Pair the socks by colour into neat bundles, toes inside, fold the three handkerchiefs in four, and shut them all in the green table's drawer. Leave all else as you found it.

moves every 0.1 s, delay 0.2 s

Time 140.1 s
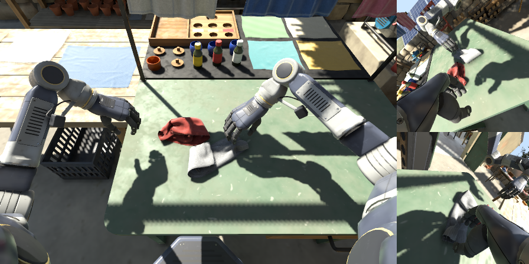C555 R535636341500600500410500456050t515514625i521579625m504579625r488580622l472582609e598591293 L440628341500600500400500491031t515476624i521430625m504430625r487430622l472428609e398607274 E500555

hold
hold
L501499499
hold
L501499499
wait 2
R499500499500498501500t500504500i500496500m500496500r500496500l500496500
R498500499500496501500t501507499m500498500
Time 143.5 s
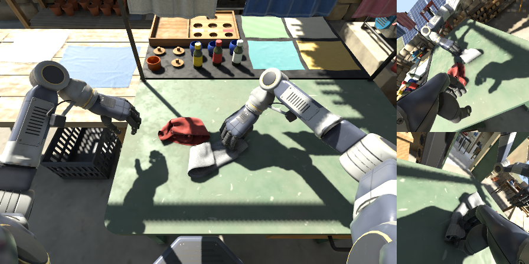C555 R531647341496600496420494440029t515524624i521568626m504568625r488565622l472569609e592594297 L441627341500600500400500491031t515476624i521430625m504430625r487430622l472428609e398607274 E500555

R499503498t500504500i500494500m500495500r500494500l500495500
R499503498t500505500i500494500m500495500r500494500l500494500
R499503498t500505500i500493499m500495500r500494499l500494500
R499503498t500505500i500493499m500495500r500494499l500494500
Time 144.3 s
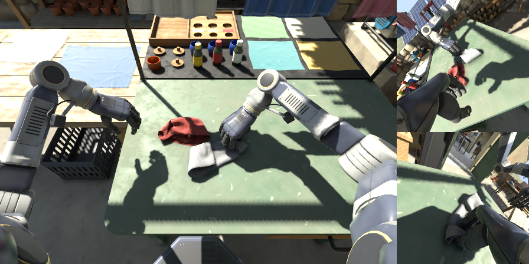C555 R529646340496600496420494441010t515532625i522556626m504557625r488550622l472555610e591595297 L441627341500600500400500491031t515476624i521430625m504430625r487430622l472428609e398607274 E500555

Rt500509499m500494500
Rt500504499m500493500
Rt500511497i500493498m501497498
Rt502524491i499485495m501494496
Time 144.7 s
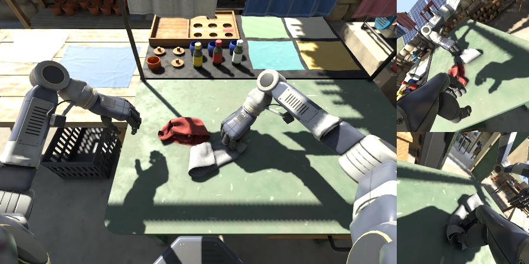C555 R529646340496600496420494440004t515534626i521555626m503551627r488547622l473549610e591595297 L441627341500600500400500491031t515476624i521430625m504430625r487430622l472428609e398607275 E500555

Rt504536483i498479491m501491494
Rt504539480i498477489m501489494
Ri497478490
Rt504538481
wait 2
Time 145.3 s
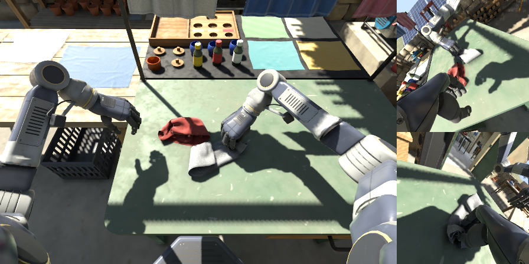C555 R529646340496600497420494441001t516537625i523554627m504552626r488547622l473549610e591595297 L441627341500600500400500491031t515476624i521430625m504430625r487430622l472428609e398607274 E500555

hold
R501498498
R500492497
R499486497
R497481496501500500500
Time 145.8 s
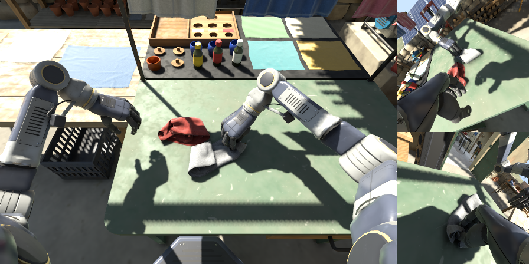C555 R529645339496600496420495441000t516538625i523554627m504552626r488547622l473549610e591594297 L441627341500600500400500491031t515476624i521430625m504430625r487430622l472428609e398607274 E500555

R494481494502502499500e505492502
R491483493502504498500 Le497497502
R491486492501504497500
R492489493501504497500
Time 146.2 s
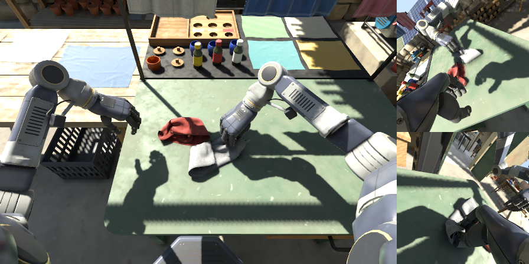C555 R527638338497600498418497442000t516538625i523554627m504552626r488547622l473549610e593592296 L441627341500600500400500491031t515476624i521430625m504430625r487430622l472428609e398606274 E500555

R495494495
hold
hold
hold
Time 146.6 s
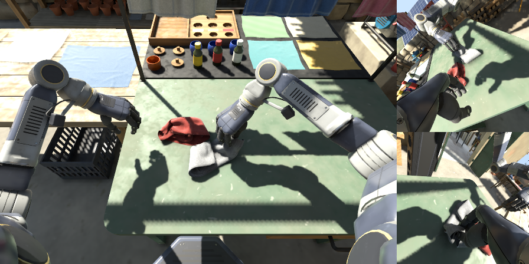C555 R524634335500600500416500446000t516538625i523554627m504552626r488547622l473549610e594591297 L441627341500600500400500491031t515476624i521430625m504430625r487430622l472428609e397606274 E500555

R497497498501502499500
R492494496502503498500
R490493494502503497500
R488492494503504496500
R487493494503505495500
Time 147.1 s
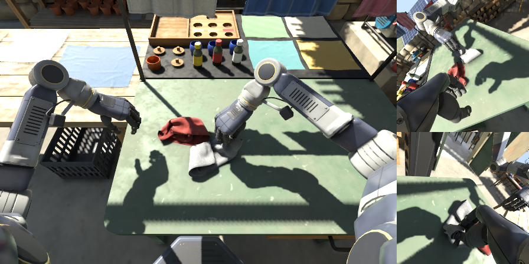C555 R522632334502600501414503448000t516538625i523554627m504552626r488547622l473549610e594590297 L441627341500600500400500491031t515476624i521430625m504430625r487430622l472428609e397606274 E500555

R486495494503504495500
R485497494503504495500
R484498493503505494500
R483498493504505493500e491490511
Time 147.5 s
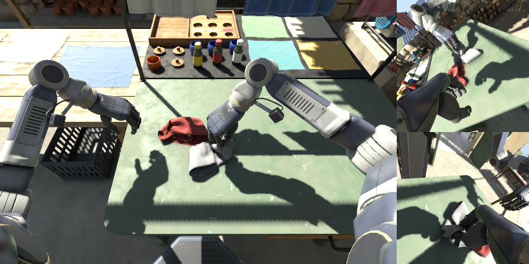C555 R517630333509599505412510454000t516538625i523554627m504552626r488547622l473549610e593589299 L441627341500600500400500491031t515476624i521430625m504430625r487430622l472428609e397606274 E500555

R483498494504505493500
R484500494503505494500
R484501494503505494500
R485504494503506493500
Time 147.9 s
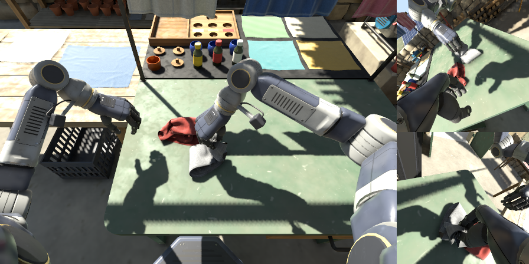C555 R509630330521597509410523462000t516538625i523554627m504552626r488547622l473549610e587585305 L441627341500600500400500491031t515476624i521430625m504430625r487430622l472428609e397606274 E500555

R485506494502506493500
R486507495502505494500
R488509496502504495500
R490511496502503495500
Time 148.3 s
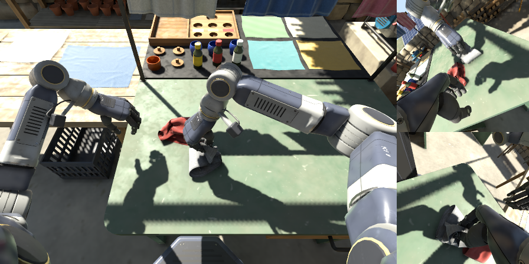C555 R504631328531595510410533470000t516538625i523554627m504552626r488547622l473549610e582583308 L441627341500600500400500491031t515476624i521430625m504430625r487430622l472428609e397606274 E500555

R491513496502503495500e485496507
R492513497502502496500e487498505
R494512498501502497500
R497508498500501498500
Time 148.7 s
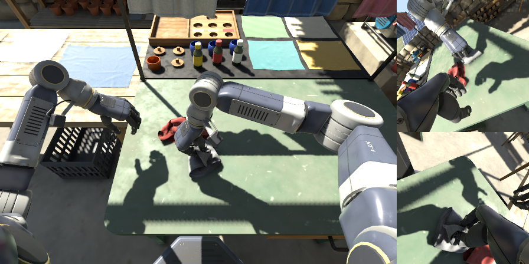C555 R498637327540591511412542477000t516538625i523554627m504552626r488547622l473549610e574582312 L441627341500600500400500491031t515476624i521430625m504430625r487430622l472428609e397606274 E500555

hold
hold
hold
hold
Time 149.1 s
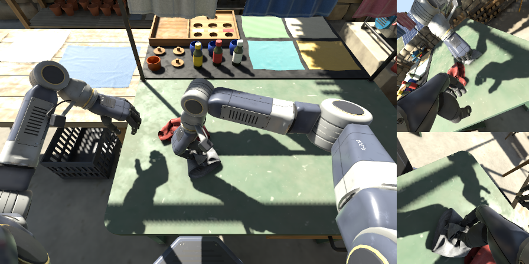C555 R497640327543590511413544478000t516538625i523554627m504552626r488547622l473549610e572583312 L441627341500600500400500491031t515476624i521430625m504430625r487430622l472428609e397606274 E500555

hold
R499501498
R497503498
R497504498
R497504498
hold
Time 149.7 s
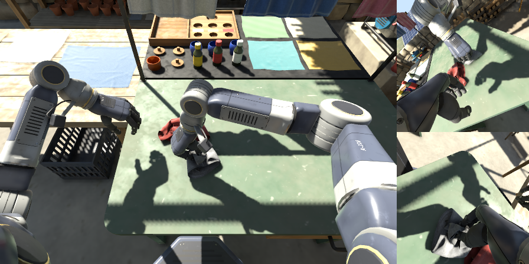C555 R496641326543590511413544478000t516538625i523554627m504552626r488547622l473549610e571583312 L441627341500600500400500491031t515476624i521430625m504430625r487430622l472428609e397606274 E500555

hold
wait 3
R500500499t503532484i496481491m501491495r500502500l499502500
Rt501515493i498497498m500502498r499510501l499506500
R499499499t500494499i498509499m500514500r500515501l499519500
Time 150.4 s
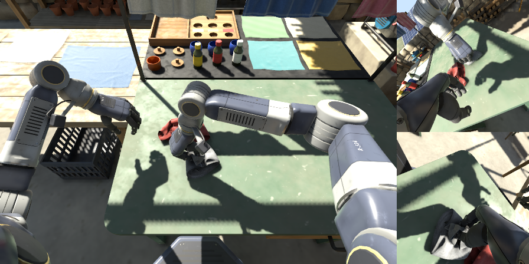C555 R495641326543590511413544478000t516538625i524554627m504552626r488547622l473549610e570584312 L441627341500600500400500491031t515476624i521430625m504430625r487430622l472428609e397606274 E500555

Rt501483501i497513500m500513500r500517500l500521500
R500499499t502480502i498517499m500515500
R500498499t501483501i497514499r500509499
R499498499t500494500i497512499m500507500
